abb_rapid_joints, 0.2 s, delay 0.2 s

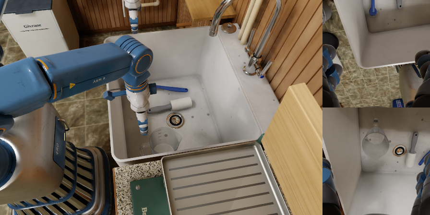R joints -9 35 15 90 -30 66 -53, 501 -59 406, 3 0 -100, 0 100 0, 115, tips 0 -72 116, 15 70 117, -15 70 117. L joints 4 29 -3 73 -18 76 82, 528 299 457, 0 -2 -100, -10 -99 3, 100, tips 0 63 117, 15 -60 118, -15 -60 118. Torso joints 80. Camera 487 -441 1009, 10 52 -85, 98 -17 1
T_ROB_R: MoveAbsJ [-9.4,35.3,14.5,89.6,-30.4,65.9,-53.4], vmax, fine, tool0;
T_ROB_R: g_MoveTo 114.6;
T_ROB_R: Set_thumb [0.0,-71.6,115.8];
T_ROB_R: Set_index [15.3,70.4,117.4];
T_ROB_R: Set_middle [-15.3,70.4,117.4];
T_ROB_L: MoveAbsJ [3.8,29.0,-2.8,73.3,-17.7,76.5,81.9], vmax, fine, tool0;
T_ROB_L: g_MoveTo 100.4;
T_ROB_L: Set_thumb [0.0,62.6,116.5];
T_ROB_L: Set_index [15.2,-60.4,117.9];
T_ROB_L: Set_middle [-15.2,-60.4,117.9];
Set_torso [79.5];

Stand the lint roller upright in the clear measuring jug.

T_ROB_R: MoveAbsJ [-6.4,21.4,14.1,108.8,-31.9,56.2,-51.9], vmax, fine, tool0;
T_ROB_L: MoveAbsJ [9.7,43.3,3.4,60.8,-16.8,79.4,51.8], vmax, fine, tool0;
T_ROB_L: g_MoveTo 68.2;
T_ROB_L: Set_thumb [0.0,45.4,116.0];
T_ROB_L: Set_index [15.2,-42.6,117.3];
T_ROB_L: Set_middle [-15.2,-42.6,117.3];
